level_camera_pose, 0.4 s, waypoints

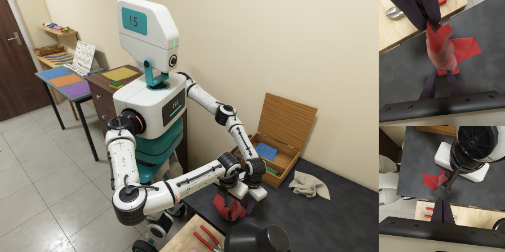R 152 731 512, 13 98 16, 74 1 -67, 2. L 250 850 571, 0 100 0, -51 0 86, 31. Base. Camera 883, 0 58 82, 100 0 0
R538683378513598516574501433002 L562713393500600500449500586031 B500500500

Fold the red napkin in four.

R538683378512598515574501433000 L561716394499600501448499585031
